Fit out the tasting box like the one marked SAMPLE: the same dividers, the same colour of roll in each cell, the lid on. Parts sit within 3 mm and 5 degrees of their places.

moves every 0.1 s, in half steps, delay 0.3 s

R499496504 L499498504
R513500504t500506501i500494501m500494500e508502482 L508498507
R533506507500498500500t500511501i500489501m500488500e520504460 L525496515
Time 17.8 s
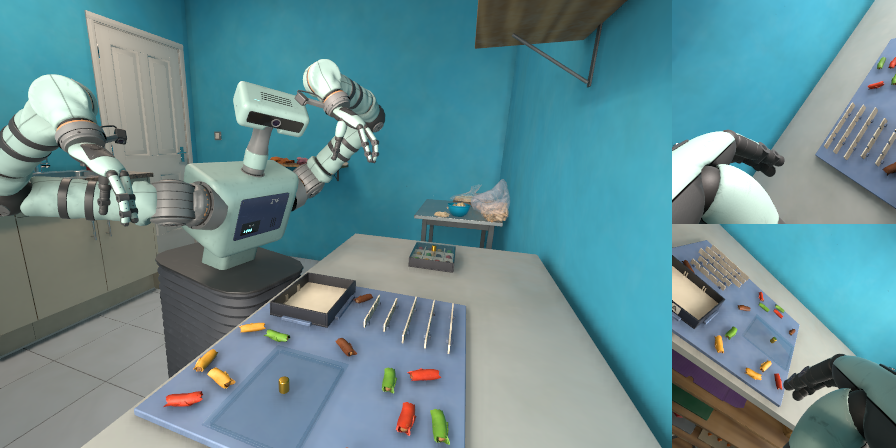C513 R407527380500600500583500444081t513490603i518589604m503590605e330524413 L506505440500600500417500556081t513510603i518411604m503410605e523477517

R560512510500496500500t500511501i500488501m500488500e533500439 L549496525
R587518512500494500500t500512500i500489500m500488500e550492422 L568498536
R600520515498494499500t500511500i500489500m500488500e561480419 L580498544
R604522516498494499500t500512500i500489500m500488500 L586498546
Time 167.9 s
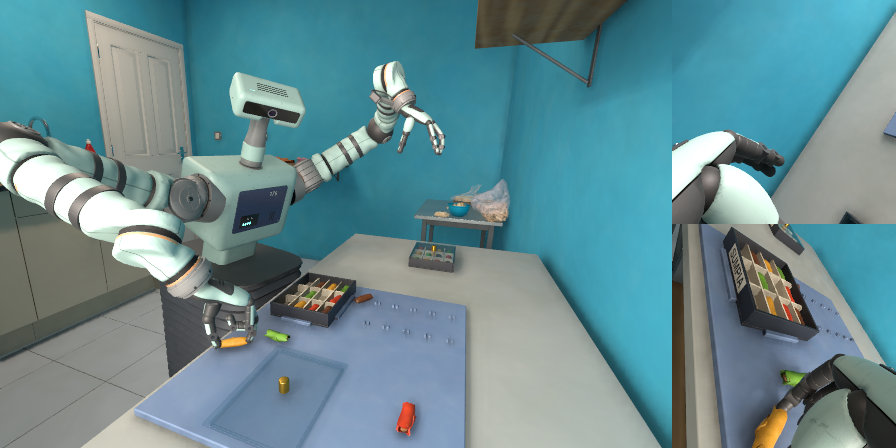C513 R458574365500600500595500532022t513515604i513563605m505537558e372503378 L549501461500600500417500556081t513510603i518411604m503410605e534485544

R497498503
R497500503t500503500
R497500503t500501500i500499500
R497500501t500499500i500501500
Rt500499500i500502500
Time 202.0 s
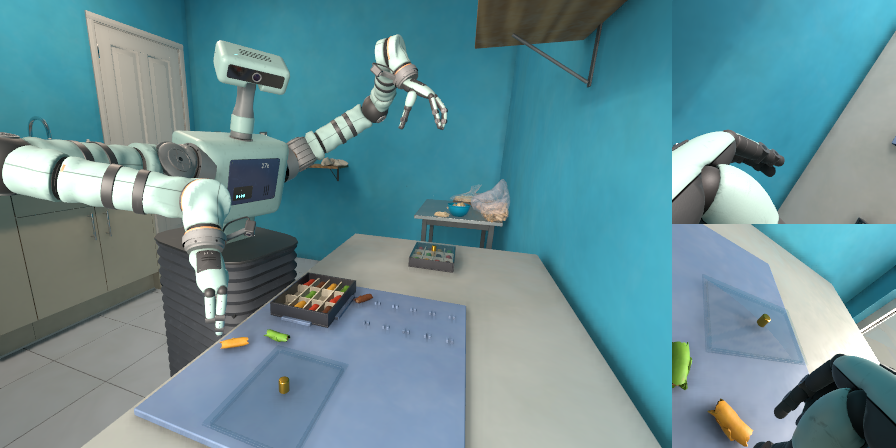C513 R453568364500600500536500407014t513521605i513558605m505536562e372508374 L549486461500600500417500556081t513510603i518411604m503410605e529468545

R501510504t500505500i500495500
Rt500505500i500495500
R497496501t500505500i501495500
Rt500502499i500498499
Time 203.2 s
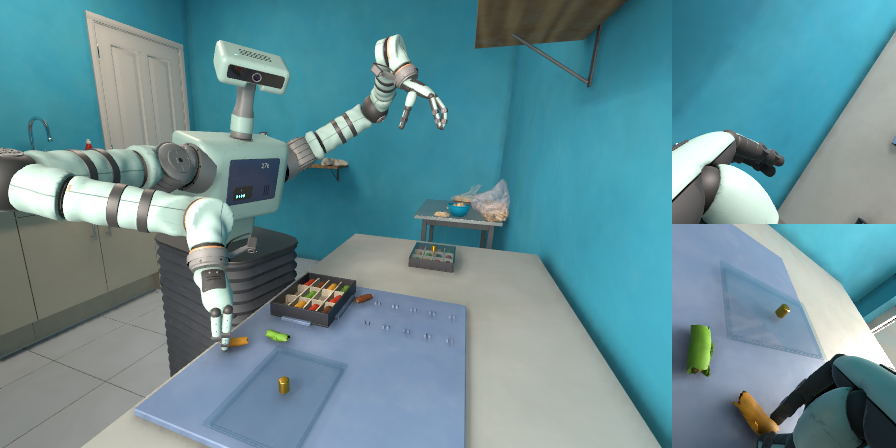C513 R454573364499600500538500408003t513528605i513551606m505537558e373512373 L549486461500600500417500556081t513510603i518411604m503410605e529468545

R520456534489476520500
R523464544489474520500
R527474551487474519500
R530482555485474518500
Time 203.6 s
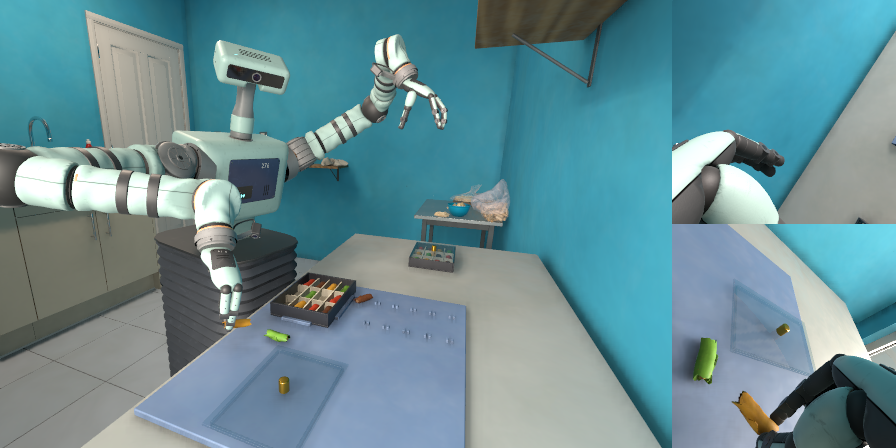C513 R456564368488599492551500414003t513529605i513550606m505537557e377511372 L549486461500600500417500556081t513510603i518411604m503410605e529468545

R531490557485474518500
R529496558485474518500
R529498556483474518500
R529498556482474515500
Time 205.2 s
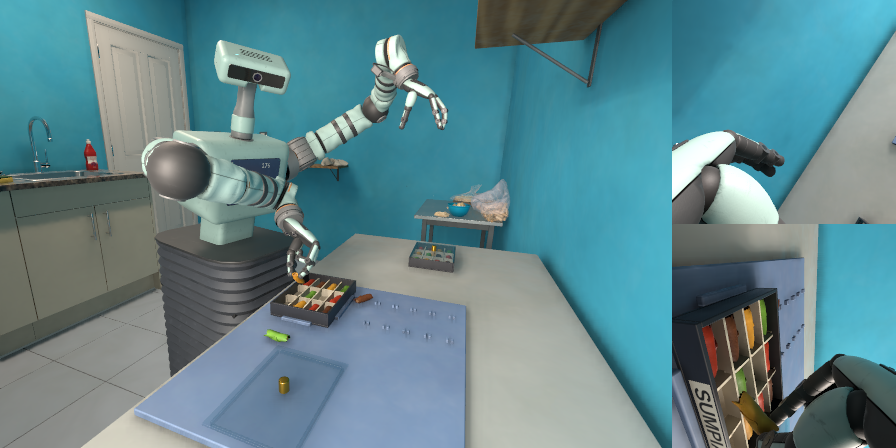C513 R478562407476573436594500465003t513529605i513550606m505537557e436508379 L549486461500600500417500556081t513510603i518411604m503410605e528467545

R499512502e502512501
R501524503503498499500e503514503
R501522504e505510504
R500514506t500504499i500497499e507504504
R498506506t500501500i500499500e507498504
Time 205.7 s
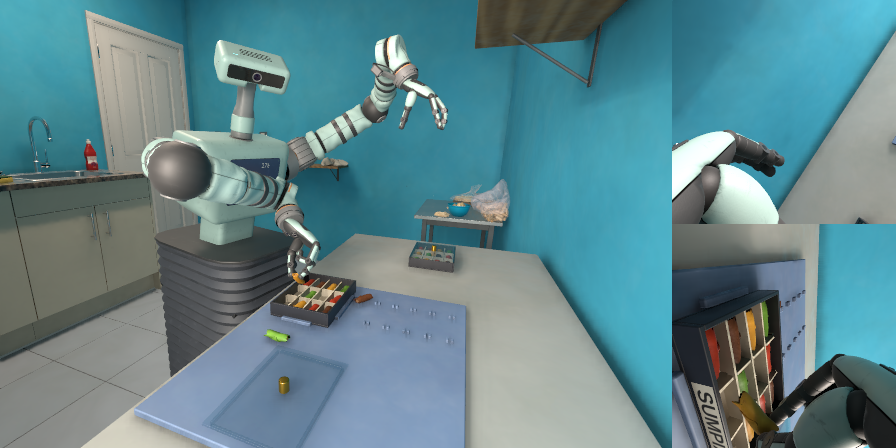C513 R478564407476573436594500465003t513529605i513550606m505537557e436509379 L549486461500600500417500556081t513510603i518411604m503410605e529468545

R497502503t500499500i500501500e505496504
Rt500499500i500501500
Rt500498500i500502500
Rt500497500i500502500
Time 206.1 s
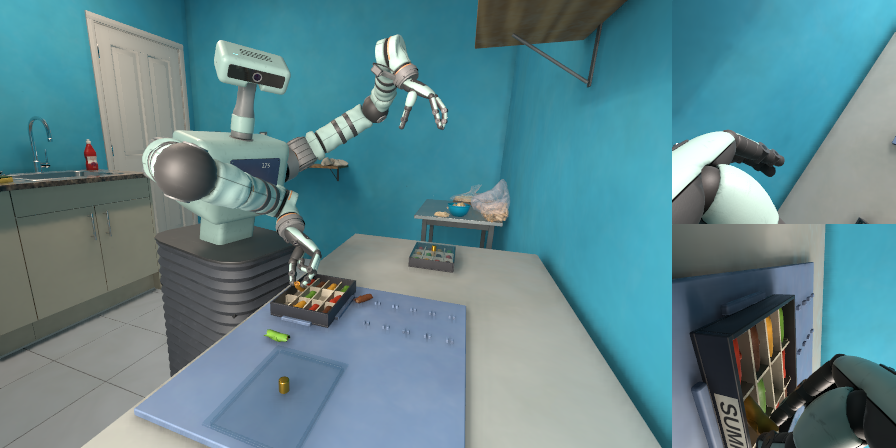C513 R478568408477574437594500466003t513528605i513551606m505537557e438508380 L549486461500600500417500556081t513510603i518411604m503410605e529468545

Rt500495500i500504500m500500501
Rt500496500m500500502
R497494501t500498500
R497486501501498498500m500500502
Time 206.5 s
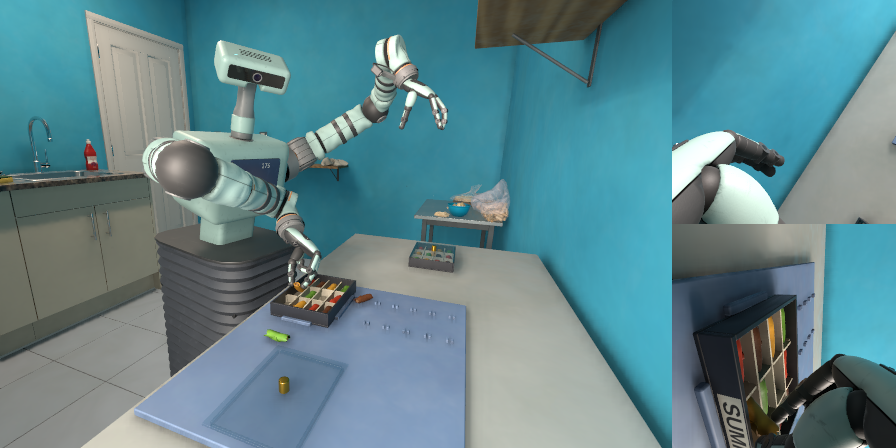C513 R478568408477574437594500466007t513525605i513553606m505537557e438508380 L549486461500600500417500556081t513510603i518411604m503410605e529468545

R498478499504492499500m500500502e480490489
R497478490511484498500
R495482484518476496500m500500502
R496486475521472494500m500500502
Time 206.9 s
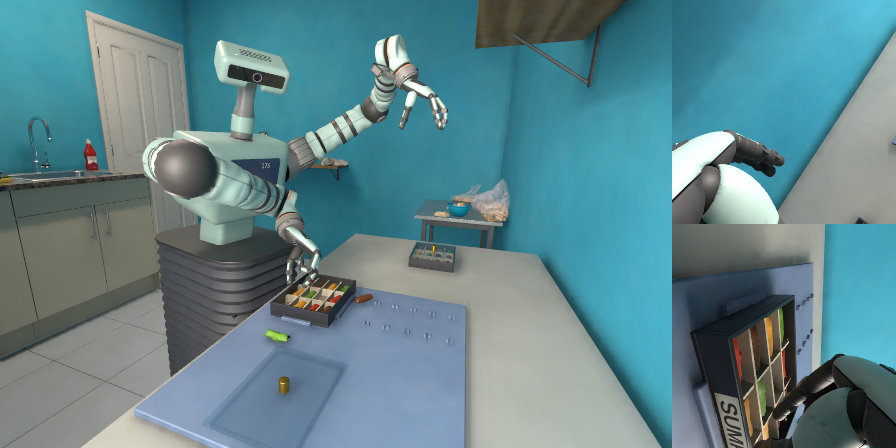C513 R478566408479575437594500467011t513523605i513556606m505537559e436506379 L549486461500600500417500556081t513510603i518411604m503410605e529468545

R497488472521472494500
R498492470520470496500
R499494470520468498500
R501496471521470501500
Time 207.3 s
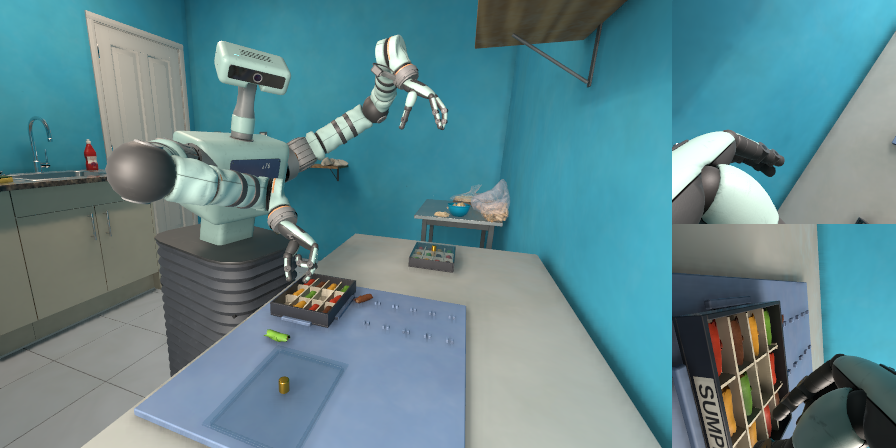C513 R479563404491583445599500484011t513523605i513556606m505536561e415508371 L549486461500600500417500556081t513510603i518411604m503410605e529468545

R501496473523470501500
R499496472523470501500
R499496470522470503500
R501498471521470505500
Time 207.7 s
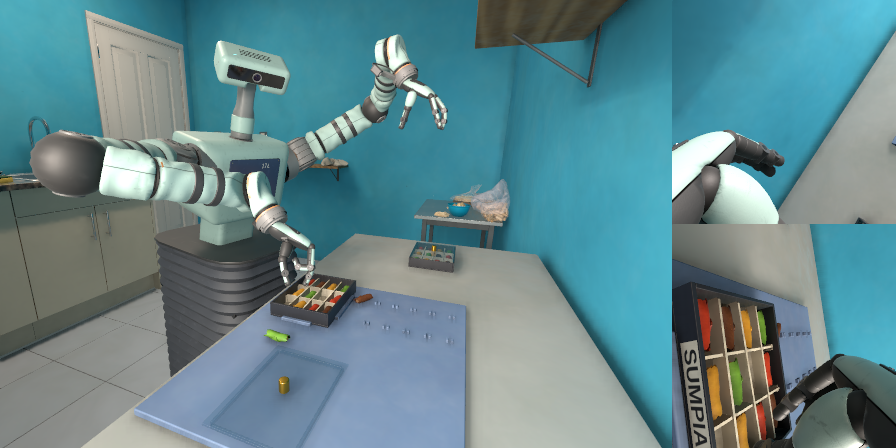C513 R479563397502591458600501507011t513523605i513556606m505536562e396504369 L549486461500600500417500556081t513510603i518411604m503410605e529468545

R501498471521470505500
R501496471521470507500
R503494472521470507500
R503496472520470509500
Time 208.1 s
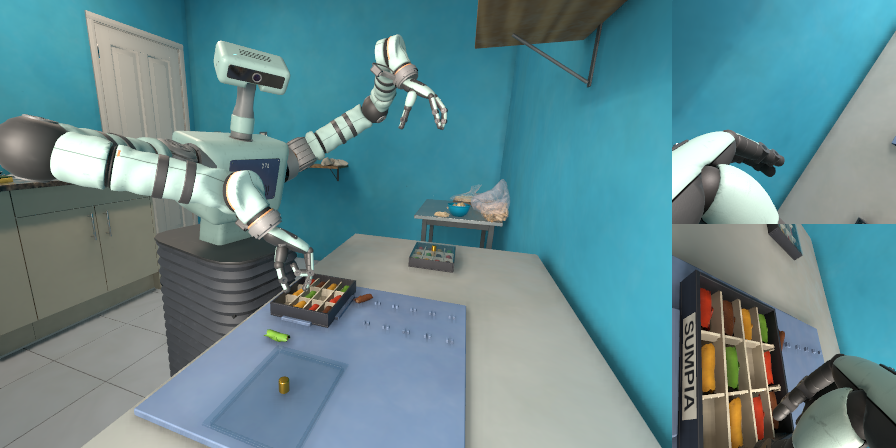C513 R479563391507597475596501529011t513523605i513556606m505536562e387500370 L549486461500600500417500556081t513510603i518411604m503410605e529468545

R503498473518470510500
R503496473518470510500
R503496473517470512500
R503498473516470514500
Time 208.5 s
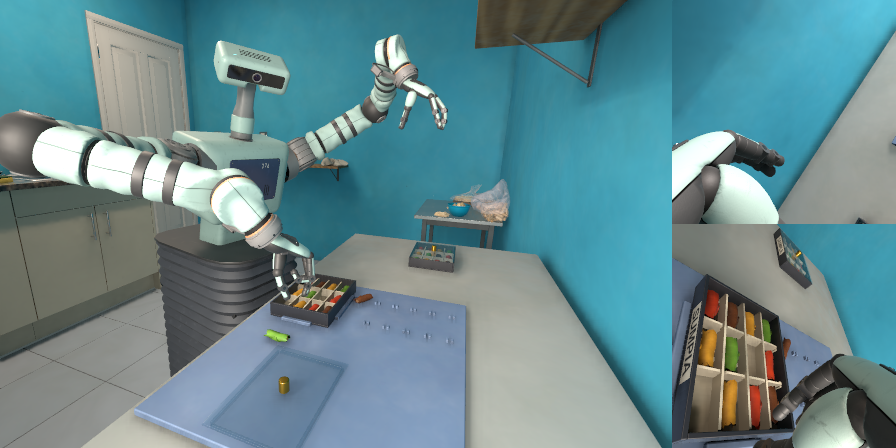C513 R480563384504600491587501550011t513523605i513556606m505536562e389501370 L549486461500600500417500556081t513510603i518411604m503410605e529468545

R505498474516470514500
R505498474516470514500
R504500476514470515500
R504504476511470516500
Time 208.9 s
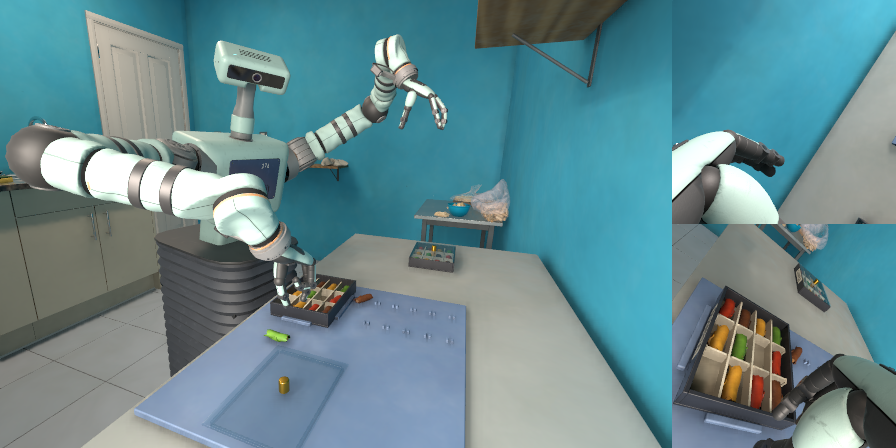C513 R481563378495600505573500568011t513523605i513556606m505536562e398506369 L549486461500600500417500556081t513510603i518411604m503410605e529468545

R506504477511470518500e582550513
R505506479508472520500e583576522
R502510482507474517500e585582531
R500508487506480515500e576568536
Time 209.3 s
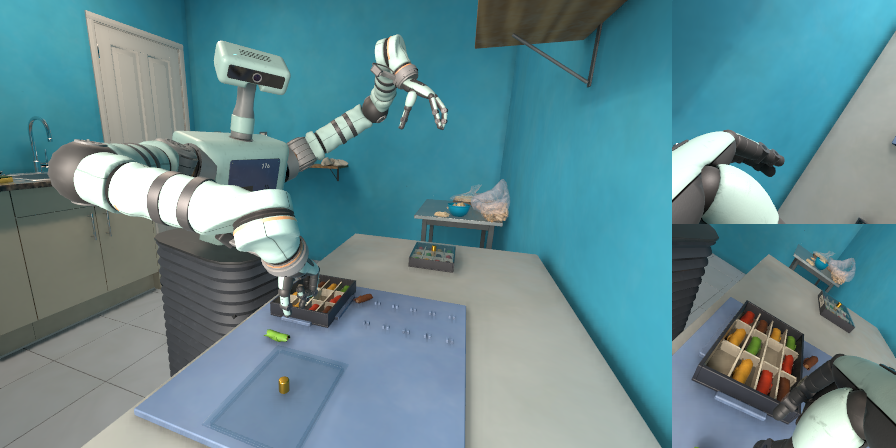C513 R482564372482597513555499583011t513523605i513556606m505536562e413513370 L549486461500600500417500556081t513510603i518411604m503410605e529468545

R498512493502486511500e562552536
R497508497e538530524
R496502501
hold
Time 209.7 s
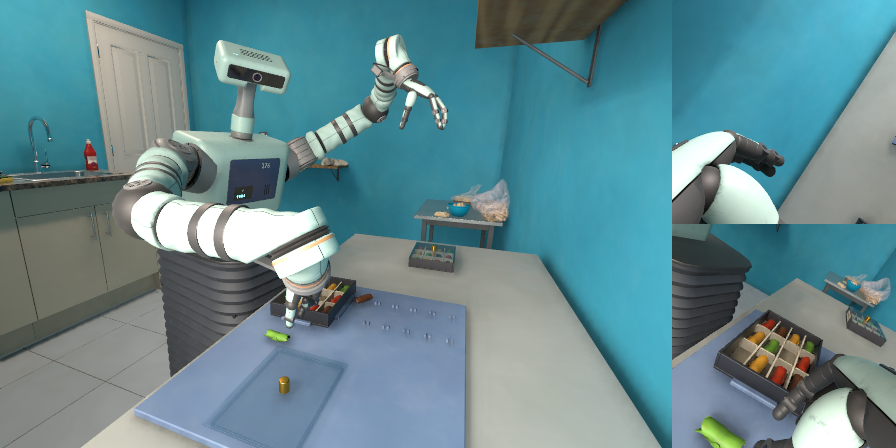C513 R482566368469594515540498592011t513523605i513556606m505536562e428527377 L549486461500600500417500556081t513510603i518411604m503410605e528467545

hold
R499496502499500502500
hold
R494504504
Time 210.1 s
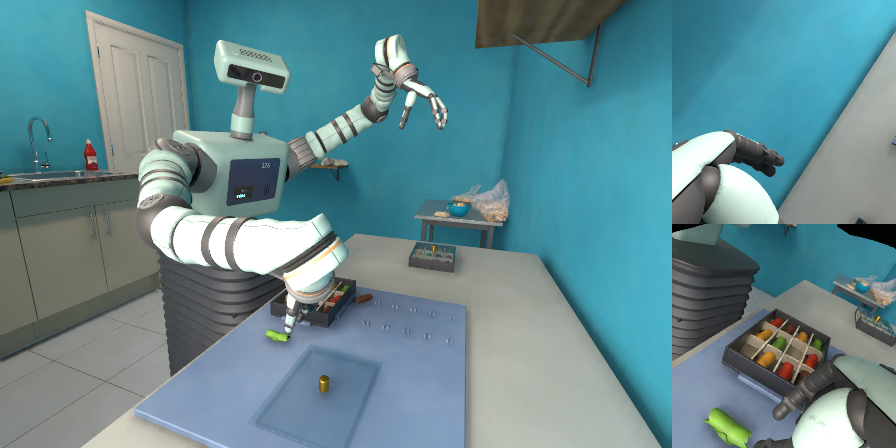C513 R482567368467593514538499592011t513523605i513556606m505536562e429529378 L549486461500600500417500556081t513510603i518411604m503410605e528467545

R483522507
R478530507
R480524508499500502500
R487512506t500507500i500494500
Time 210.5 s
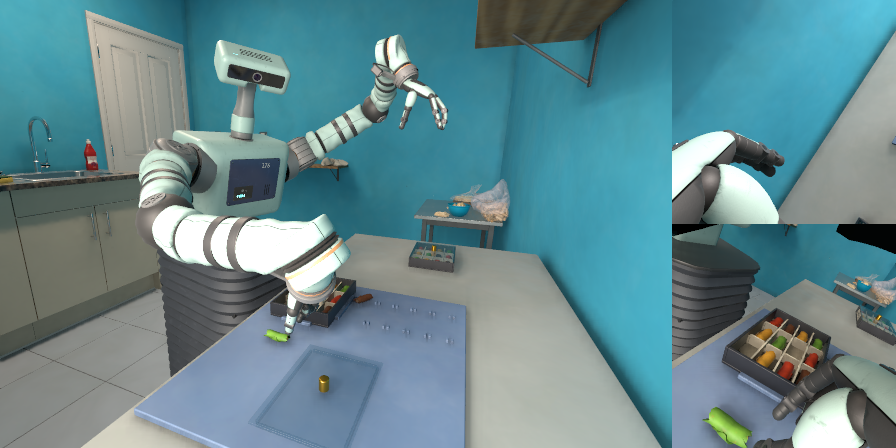C513 R481569368466593514538500592011t513523605i513556606m505536562e427531377 L549486461500600500417500556081t513510603i518411604m503410605e528467545

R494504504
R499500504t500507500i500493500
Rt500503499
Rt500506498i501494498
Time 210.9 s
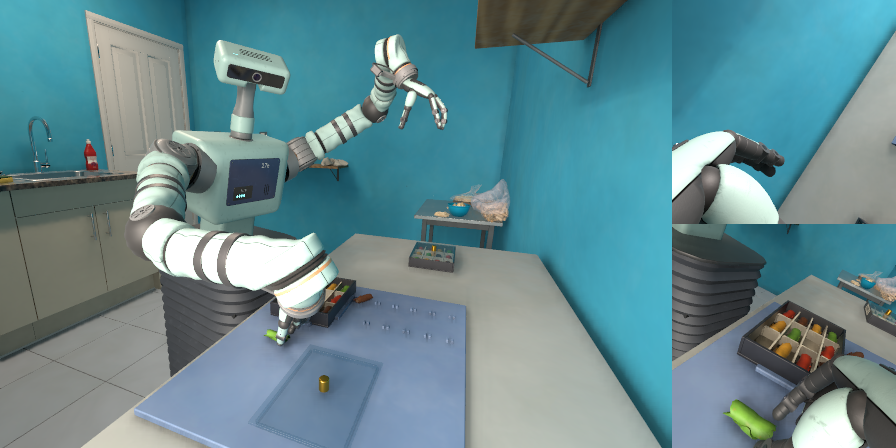C513 R478574369465593514538500592008t513525605i513554606m505536562e425534377 L549486461500600500417500556081t513510603i518411604m503410605e528467545

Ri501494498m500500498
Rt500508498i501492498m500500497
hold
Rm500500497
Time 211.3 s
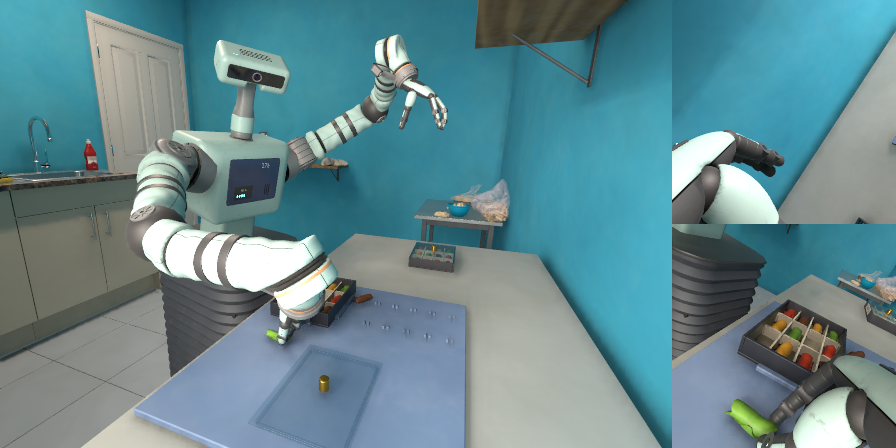C513 R478574369465593514538500592004t513528605i513551606m505537562e425534377 L549486461500600500417500556081t513510603i518411604m503410605e528467545

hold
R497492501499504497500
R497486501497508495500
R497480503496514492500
